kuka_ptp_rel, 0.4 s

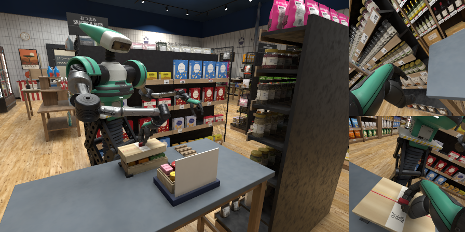R joints 62 34 -77 88 -78 104 91, 337 -130 135, -14 -26 -96, -87 49 -1, 11, tips 15 35 124, 23 61 125, 6 61 125, -10 43 56, -22 42 51. L joints -25 46 25 119 45 -44 6, 445 415 186, 35 0 -94, -94 2 -35, 27, tips 15 -18 125, 15 -76 126, 6 -43 74, -10 -40 66, -21 -39 59. Torso joints 391. Base. Camera 892 -828 518, -45 85 -26, 88 47 1

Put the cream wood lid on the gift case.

R: PTP_REL {A1 -0.69, A2 -2.55, A3 0.09, A4 -5.70, A5 1.34, A6 0.40, A7 -1.88}
R: GRIP(0.0)
L: PTP_REL {A1 0.09, A2 0.06, A3 -0.08, A4 -0.14, A5 0.06, A6 0.04, A7 -0.03}
L: GRIP(27.3)
